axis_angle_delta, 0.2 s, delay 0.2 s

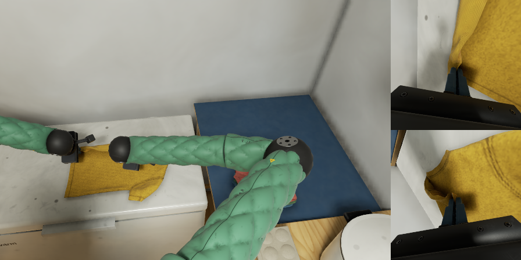R 760 -176 43, 52 -13 -84, -83 14 -53, 3. L 805 75 33, 53 6 -85, -84 -8 -53, 2. Camera 48 -334 945, 69 -5 -73, -4 -100 3

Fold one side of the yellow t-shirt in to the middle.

right position: -0.9 -0.1 -1.6; rotation: -0.21 -0.94 -0.27 3.7; gripper: 0.1
left position: -0.5 0.0 -0.7; rotation: 0.07 -1.00 0.00 3.9; gripper: 0.1
